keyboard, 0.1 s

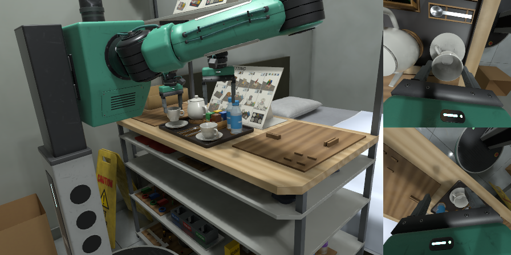R 84 225 1000, 0 100 0, -100 0 8, 88. L -120 329 1355, 0 100 0, -85 0 -53, 75. Base. Camera 427, -3 30 95, 100 8 0

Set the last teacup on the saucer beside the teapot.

L> d3 f1 s3 e4 x10
